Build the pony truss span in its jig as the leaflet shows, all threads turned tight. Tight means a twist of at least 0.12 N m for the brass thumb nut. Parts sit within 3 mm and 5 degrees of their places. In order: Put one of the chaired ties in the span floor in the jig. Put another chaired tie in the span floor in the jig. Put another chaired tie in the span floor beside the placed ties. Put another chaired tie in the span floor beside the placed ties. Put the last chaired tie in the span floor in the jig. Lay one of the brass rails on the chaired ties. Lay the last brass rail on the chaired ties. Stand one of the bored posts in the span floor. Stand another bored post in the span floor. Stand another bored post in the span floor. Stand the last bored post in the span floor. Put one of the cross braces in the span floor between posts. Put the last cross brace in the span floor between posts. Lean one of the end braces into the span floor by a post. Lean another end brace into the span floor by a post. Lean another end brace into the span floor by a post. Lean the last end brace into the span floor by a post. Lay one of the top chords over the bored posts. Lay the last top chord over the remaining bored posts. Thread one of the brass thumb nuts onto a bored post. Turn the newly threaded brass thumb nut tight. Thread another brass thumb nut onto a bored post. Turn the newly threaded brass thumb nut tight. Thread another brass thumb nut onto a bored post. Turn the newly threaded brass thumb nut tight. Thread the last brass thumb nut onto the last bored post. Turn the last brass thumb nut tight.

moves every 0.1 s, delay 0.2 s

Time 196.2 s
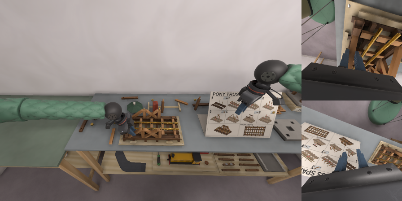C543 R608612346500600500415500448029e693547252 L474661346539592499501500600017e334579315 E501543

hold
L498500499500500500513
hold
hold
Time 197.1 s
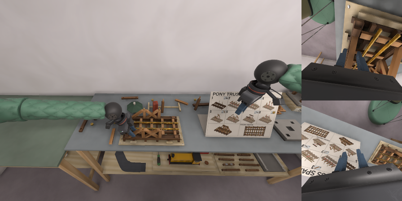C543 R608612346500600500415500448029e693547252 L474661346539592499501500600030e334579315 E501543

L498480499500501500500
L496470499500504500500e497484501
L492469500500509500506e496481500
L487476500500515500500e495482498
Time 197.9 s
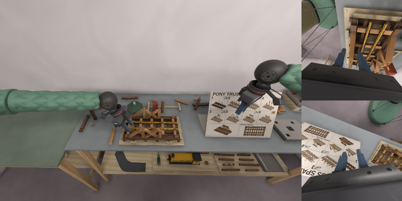C543 R608612346500600500415500448029e693547252 L468647346538592491524500597036e330569312 E501543

L483497501500519500500
L483499500500519500500
L483500500501518500500
L483500500501519500500e502496503
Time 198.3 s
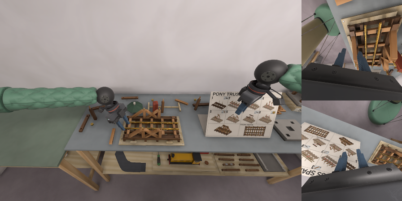C543 R608612346500600500415500448029e693547252 L462645347534592480550500587036e329568310 E501543

L483501501500519501500
L483502502500519501500
L482504501500519500500
L482505501500519500500
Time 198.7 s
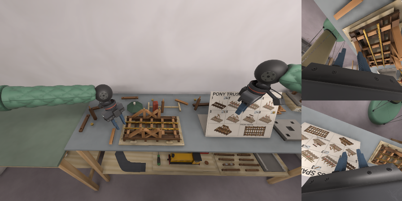C543 R608612346500600500415500448029e693547252 L455646347527592472571500570036e329567310 E501543

L482506501500518500500
L483506501501518500500
L482508501501519500500e505500506
L482509501500519500500
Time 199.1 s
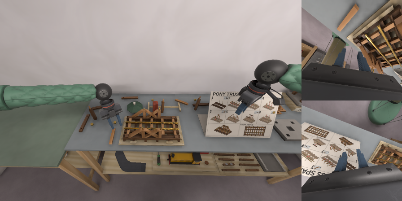C543 R608612346500600500415500448029e693547252 L448648348519592466588500548036e328567310 E501543

L482511502500518500500
L482514502501518501500
L483519502501518501500
L484526501500517500500
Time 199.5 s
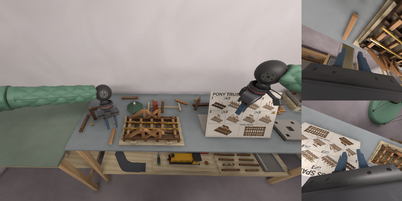C543 R608612346500600500415500448029e693547252 L441653349510592463597499523036e329568311 E501543

L489526501500511500500e507509508
L494521500501505500500e506506507
L498512499
L499506499
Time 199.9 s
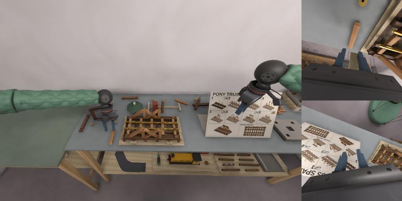C543 R608612346500600500415500448029e693547252 L436663350501592462600500503036e331571312 E501543

L500502499500500500500
hold
L499499499
hold
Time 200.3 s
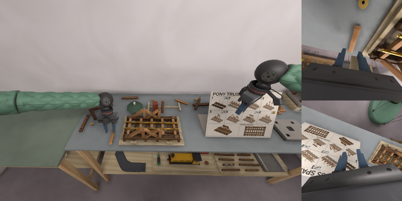C543 R608612346500600500415500448029e693547252 L436666350501593462600500502036e331572313 E501543

hold
L499505499
L499513499
L499522499
L499525499
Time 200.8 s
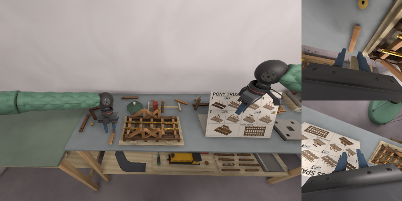C543 R608612346500600500415500448029e693547252 L436668350501593462600500502036e332573313 E501543

L499520499
L499512499
L500505499
hold
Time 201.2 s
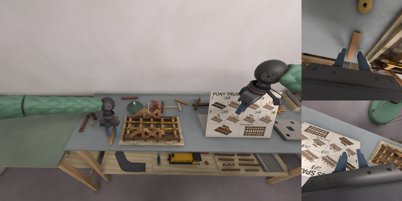C543 R608612346500600500415500448029e693547252 L436677350501592462600500502036e333577314 E501543

hold
L499499499500500500464
hold
hold
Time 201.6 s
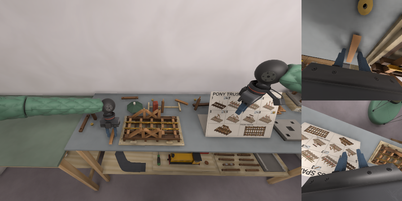C543 R608612346500600500415500448029e693547252 L436678350501593462600500502036e333578314 E501543

hold
hold
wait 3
L499493499
L500486499500499500500e501494503
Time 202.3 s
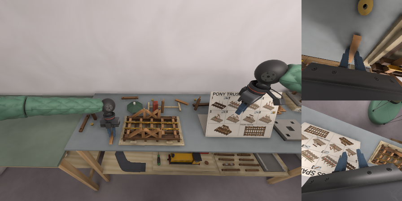C543 R608612346500600500415500448029e693547252 L436678350501592462600500502017e333577314 E501543

L503473500501498500500e499488502
L508462502503496500500e500485503
L517455506505492500500e502486505
L526453509506488501500e505486510
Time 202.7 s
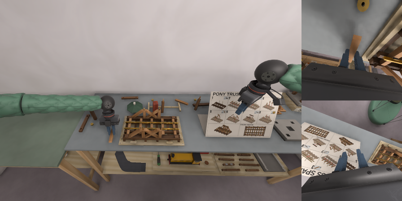C543 R608612346500600500415500448029e693547252 L437668351502593464600500505017e332573313 E501543

L532457511508485501500e512488516
L535463513509484502500e513488519
L537467513509483502500e518489523
L534472512508483502500
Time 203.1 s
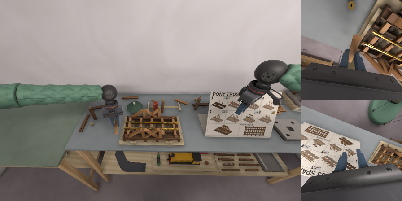C543 R608612346500600500415500448029e693547252 L451650356506597476597500526017e335567319 E501543

L535474512509483503500
L534477512508483504500
L534479512508483504500
L534480513508483505500e533489531
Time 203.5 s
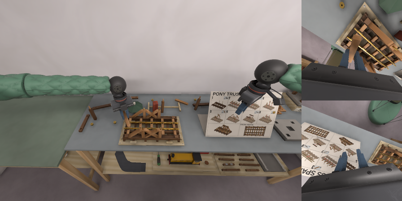C543 R608612346500600500415500448029e693547252 L465640361506599489587500549017e344563328 E501543

L533483512508484505500e537490531
L533484512508484506500e542490532
L533486511507483506500e543490531
L533487511506483507500
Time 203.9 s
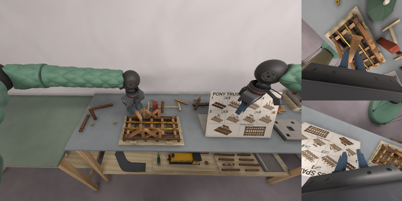C543 R608612345500600500415500448029e692547252 L480633367499600501573500568017e358558340 E501543

L532489511506483507500
L532491510506483507500
L532493510505483508500
L532495510505484508500
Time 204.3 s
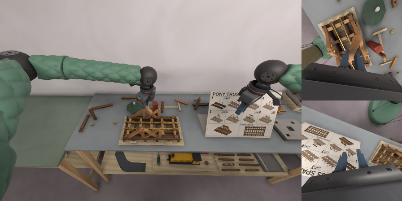C543 R608612345500600499415500448029e692547252 L494629372488599508553500585017e377554352 E501543

L533497510504484508500
L532500510504483508500e558497519
L532505509503483509500
L532510509503483509500
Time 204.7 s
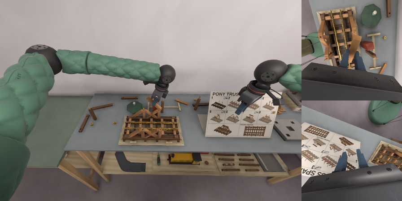C543 R608612345500600499415500448029e692546252 L508628377474596509531500595017e398552361 E501543

L531520508502484508500
L529528508502485508500
L521538506501489506500
L513543503500493504500e534528502
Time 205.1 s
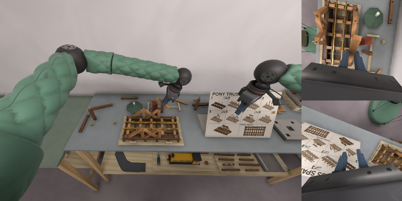C543 R607612345500600500415500448029e691546252 L521636381460591503508500600017e420557365 E501543

L505537500e521524500
L501526499501499500500e512518499
L499516499e508514499
L499510498e509509500
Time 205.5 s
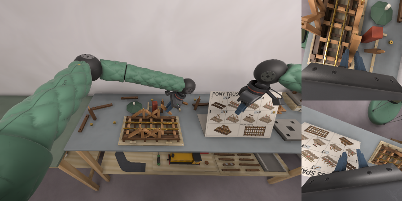C543 R607613345500600500415500448029e691546252 L525652382456590500501500600017e428566365 E501543

L499505499
L499503499
hold
L499500499
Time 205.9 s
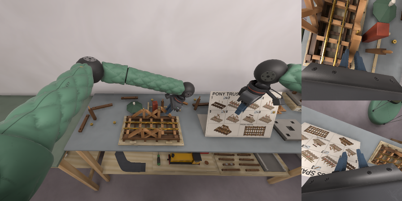C543 R607612345500600500415500448029e691546252 L525655382456590501501500600017e429567366 E501543

hold
hold
hold
hold
hold
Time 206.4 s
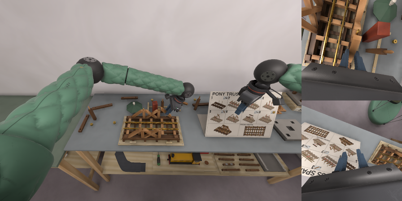C543 R607612345500600500415500448029e691546252 L525656382456590501501500600017e429567366 E501543

L499501499
L499504499
L499506500
L499506500
L499504499
L499501497
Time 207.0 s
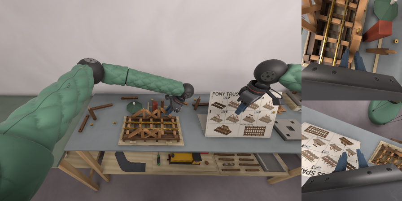C543 R607612345500600500415500448029e691546252 L525658382456590501501500600017e429569365 E501543

L499500496
hold
L499501498
L499502500500500499500
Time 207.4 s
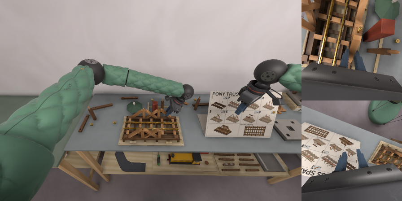C543 R607612345500600500415500448029e691546252 L525659381456590501501499600017e429570365 E501543

L499503500500500497500
L499502500500500496500
L499500499500500497500
hold
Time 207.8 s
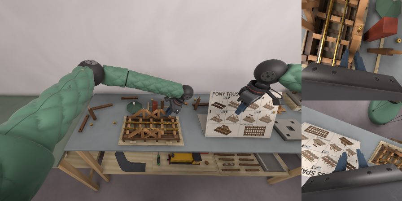C543 R607612345500600500415500448029e691546252 L525661382458591501501500600017e427571365 E501543

hold
L500499499500500500513
hold
hold
